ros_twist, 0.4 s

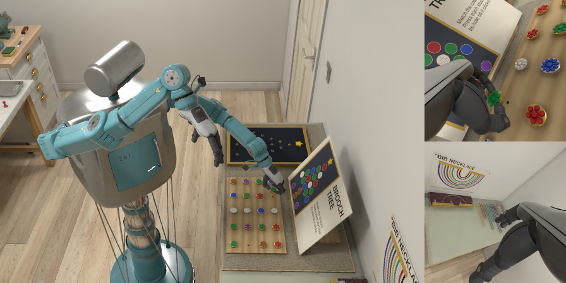R 505 56 621, 0 0 -100, 100 0 0, 96, tips 15 -12 123, 21 106 124, 4 106 125. L 390 484 48, 0 0 -100, -96 -27 0, 14, tips 17 -26 107, 18 -66 108, 6 -44 66. Base. Camera 1201 -436 1386, -61 45 -65, 61 79 -3

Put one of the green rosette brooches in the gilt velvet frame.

right_twist: {linear: {x: 0.000, y: 0.000, z: 0.000}, angular: {x: 0.00, y: 0.00, z: 0.00}}
right_gripper: {position: 0.096}
right_thumb: {thumb_x: 0.000, thumb_y: 0.000, thumb_z: 0.000}
right_index: {index_x: 0.000, index_y: 0.000, index_z: 0.000}
right_middle: {middle_x: 0.000, middle_y: 0.000, middle_z: 0.000}
left_twist: {linear: {x: -0.154, y: 0.124, z: 0.015}, angular: {x: 0.01, y: 0.00, z: 0.32}}
left_gripper: {position: 0.000}
left_thumb: {thumb_x: 0.000, thumb_y: 0.000, thumb_z: 0.000}
left_index: {index_x: 0.000, index_y: 0.000, index_z: 0.000}
left_middle: {middle_x: 0.000, middle_y: 0.000, middle_z: -0.006}
cmd_vel: {linear: {x: 0.000, y: 0.000}, angular: {z: 0.000}}
